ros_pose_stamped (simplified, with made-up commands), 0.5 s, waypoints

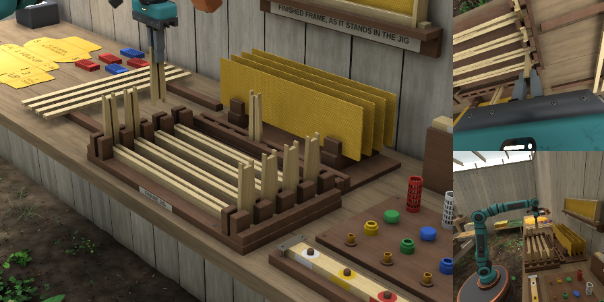R 738 -50 1036, 0 0 -100, 34 94 0, 9. Base. Camera -499 -1037 1550, 76 50 -43, 54 -84 -2
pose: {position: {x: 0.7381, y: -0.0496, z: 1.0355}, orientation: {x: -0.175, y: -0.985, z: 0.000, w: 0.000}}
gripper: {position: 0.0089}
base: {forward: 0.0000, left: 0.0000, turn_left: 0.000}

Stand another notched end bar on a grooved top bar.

pose: {position: {x: 0.7304, y: -0.0357, z: 1.0255}, orientation: {x: -0.148, y: -0.989, z: -0.001, w: 0.001}}
gripper: {position: 0.0001}
